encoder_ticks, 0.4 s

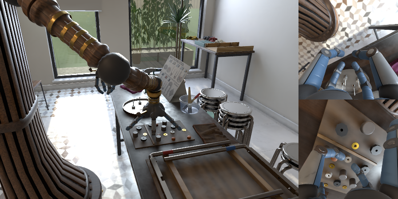R joints 43 58 -114 87 57 -68 -17, 611 -168 21, 0 0 -100, 26 97 0, 33, tips 0 -26 162, 144 0 160, 0 26 163, -146 0 157. L joints 85 60 -129 127 42 -82 -19, 397 289 109, 0 0 -100, -26 97 0, 40, tips 0 30 179, 30 0 179, 0 -30 179, -30 0 179. Torso joints 502. Base. Camera 307 -1192 685, 24 88 -40, 97 -26 1
2538,2710,752,3040,2693,1273,1851,33,0,-26,162,144,0,160,0,26,163,-146,0,157,3011,2729,576,3488,2529,1116,1836,40,0,30,179,30,0,179,0,-30,179,-30,0,179,502,0,0,2048

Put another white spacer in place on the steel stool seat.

2534,2699,750,3020,2686,1285,1844,32,0,-26,162,147,0,157,0,26,163,-146,0,158,3011,2729,576,3488,2530,1116,1836,41,0,30,179,30,0,179,0,-30,179,-30,0,179,502,0,0,2048
